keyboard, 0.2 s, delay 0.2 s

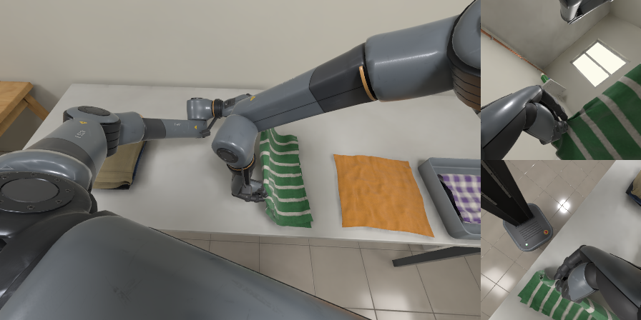R 62 524 225, 75 67 -4, -66 75 4, 0, tips 16 46 120, 24 58 124, 6 58 124, -13 54 121. L 72 525 506, 84 54 -3, -54 84 3, 0, tips 18 -42 121, 24 -58 125, 6 -57 123, -13 -52 121. Base. Head 21 57. Camera 1486, 0 84 54, 100 0 0

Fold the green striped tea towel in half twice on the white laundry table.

R> a14 f13 w1 L> a14 f13 j1
